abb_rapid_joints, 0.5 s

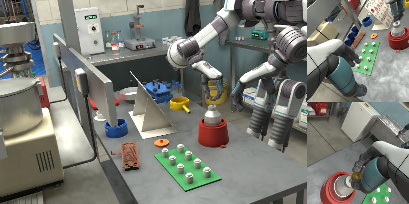R joints 67 17 -64 104 80 -79 -34, 502 183 232, 0 1 -100, -34 94 1, 21, tips 22 34 153, 34 74 155, 9 76 154. L joints 93 89 -86 100 116 -57 -49, 568 539 305, 1 0 -100, -65 76 -1, 69, tips 21 -13 153, 34 -102 155, 9 -103 155. Torso joints 543. Base. Camera 1265 1349 716, -35 -88 -34, -91 40 -9
T_ROB_R: MoveAbsJ [67.2,16.5,-63.5,104.2,80.0,-79.0,-34.3], vmax, fine, tool0;
T_ROB_R: g_MoveTo 20.8;
T_ROB_R: Set_thumb [21.7,33.9,153.5];
T_ROB_R: Set_index [34.0,74.1,155.3];
T_ROB_R: Set_middle [8.8,75.9,154.0];
T_ROB_L: MoveAbsJ [93.2,88.9,-86.4,99.6,115.9,-56.6,-48.6], vmax, fine, tool0;
T_ROB_L: g_MoveTo 69.1;
T_ROB_L: Set_thumb [21.1,-12.9,153.0];
T_ROB_L: Set_index [33.6,-102.3,154.8];
T_ROB_L: Set_middle [8.6,-102.5,154.8];
Set_torso [543.3];
Set_base [0.0,0.0,0.0];

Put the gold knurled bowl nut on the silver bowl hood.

T_ROB_R: MoveAbsJ [65.6,17.3,-64.4,104.0,78.6,-77.4,-35.0], vmax, fine, tool0;
T_ROB_R: g_MoveTo 5.7;
T_ROB_R: Set_thumb [23.0,46.9,150.5];
T_ROB_R: Set_index [32.7,66.1,152.5];
T_ROB_R: Set_middle [8.7,71.8,152.5];
T_ROB_L: MoveAbsJ [93.2,88.9,-86.4,99.6,116.0,-56.6,-48.6], vmax, fine, tool0;
T_ROB_L: g_MoveTo 69.7;
T_ROB_L: Set_index [33.6,-102.5,154.8];
T_ROB_L: Set_middle [8.5,-102.8,154.8];
Set_base [-0.1,0.0,0.0];
